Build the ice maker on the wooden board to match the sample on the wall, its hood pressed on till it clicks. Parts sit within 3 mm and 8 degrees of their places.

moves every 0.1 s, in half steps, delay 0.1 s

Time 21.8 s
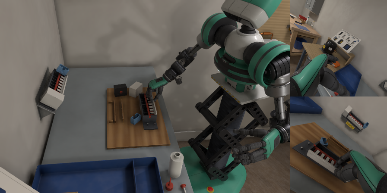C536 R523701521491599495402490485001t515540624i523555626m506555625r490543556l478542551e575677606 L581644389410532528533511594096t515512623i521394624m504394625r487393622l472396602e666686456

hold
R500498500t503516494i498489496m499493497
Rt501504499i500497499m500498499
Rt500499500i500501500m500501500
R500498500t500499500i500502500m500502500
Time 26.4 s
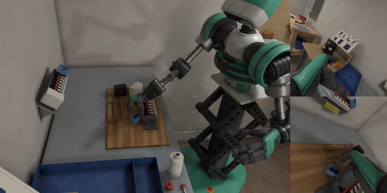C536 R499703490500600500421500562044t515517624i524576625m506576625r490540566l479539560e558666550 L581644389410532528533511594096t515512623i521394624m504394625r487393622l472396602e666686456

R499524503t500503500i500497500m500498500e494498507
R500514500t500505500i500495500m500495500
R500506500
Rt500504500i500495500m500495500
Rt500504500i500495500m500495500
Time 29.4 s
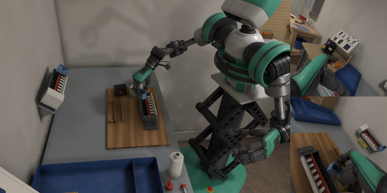C536 R507686519500600501426500432020t515529624i523564625m506564625r490543556l478542551e557661610 L581644389410532528533512594096t515512623i521394624m504394625r487393622l472396602e666686456

R509500541499442498500
R509498541500444500500
R509498541500444500500
R509500541499442498500
R509500541499442498500
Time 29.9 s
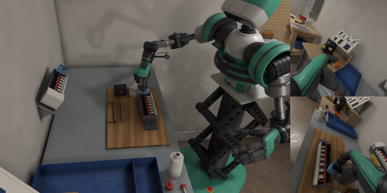C536 R510686529499600500467500406020t515529624i523564625m506564625r490543556l478542551e560654621 L581644389410532528533511594096t515512623i521394624m504394625r487393622l472396602e666686456

R509500540501446497500
R506502534501454497500
R506504526499464498500
R504512516500478500500
R501518508502490499500
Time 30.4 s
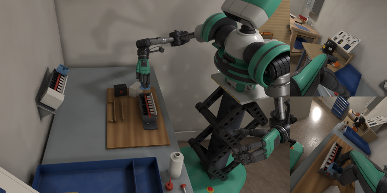C536 R512686538499600499509499400020t515529624i523564625m506564625r490543556l478542551e561651623 L581644389410532528533511594096t515512623i521394624m504394625r487393622l472396602e666686456

R501514502
R500508500
hold
hold
R500500500
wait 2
R500502500
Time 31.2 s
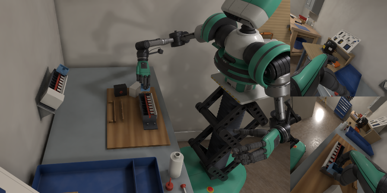C536 R512689538500600500512500401020t515529624i523564625m506564625r490543556l478542551e561652623 L581644389410532528533511594096t515512623i521394624m504394625r487393622l472396602e666686456

R501506502497498499500
R499510503497498497500
R499510503497498497500
R501510502
R500510500499498498500
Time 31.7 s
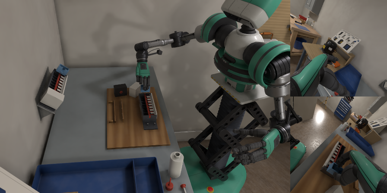C536 R512692539502600498513498401020t515529624i523564625m506564625r490543556l478542551e561653623 L581644389410532528533511594096t515512623i521394624m504394625r487393622l472396602e666686456

R500512500
R500512500
R500512500
R500510500
R500508500
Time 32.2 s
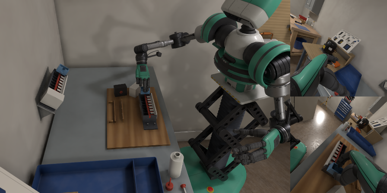C536 R512695539502600498514498401020t515529624i523564625m506564625r490543556l478542551e562654622 L581644389410532528533511594096t515512623i521394624m504394625r487393622l472396602e666686456

hold
hold
Rt501521494i499489497m500490496
R500498500t500508498i500496499m500496499
Rt500499500i500501500m500501500
R500498500
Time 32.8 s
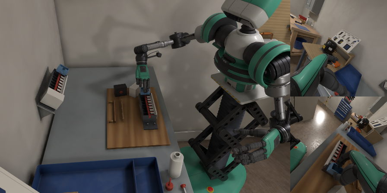C536 R512695539502600498514498401022t515528624i524564625m506564625r490543556l478542551e562654622 L581644389410532528533511594096t515512623i521394624m504394625r487393622l472396602e666686456

R500496500t500499500i499502500m500502500
R500492500t500498500i500502500m500502500
R500482500t500495500i500505500m500505500r500499501l500500501
R500470500t500497500i500503500m500503500r500498502l500498502
R498464501500506500500t500493500i500508500m500508500r500499504l500499502
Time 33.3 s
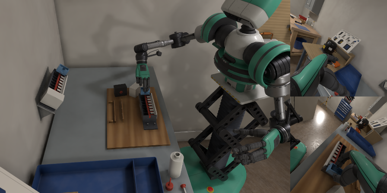C536 R512693539502600498514498401030t515524624i523569625m506569625r490543556l478542551e562654622 L581644389410532528533511594096t515512623i521394624m504394625r487393622l472396602e666686456

R496464501499512498500t500489500i500512500m500511500r500497504l501498505
R489476504500524496500m500511500r500499506l500500504
R483492506500538494500l500499502
R478500509500550494500r500500504l500500502
R476500511497556493500
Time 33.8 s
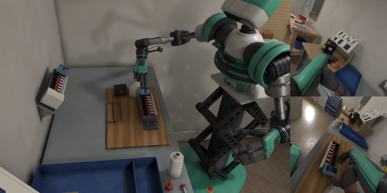C536 R509687540505600497490498400054t515513624i523581625m506581625r490540563l478540556e562651625 L581644389410532528533511594096t515512623i521394624m504394625r487393622l472396602e666686456

R476498511497556493500r500500502
R476500509497556493500l500500502
R476498509495558493500r500500501
R476500511495558493500
R476500511493556494500l501499501
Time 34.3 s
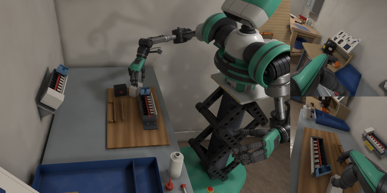C536 R502687542510599491440498420055t515512624i523581625m506582625r490540566l478540559e565649629 L581644389410532528533511594096t515512623i521394624m504394625r487393622l472396602e666686456

R478500510493556494500
R476498511494558496500
R476498511492558497500
R478500509492556497500
R480500510492556497500
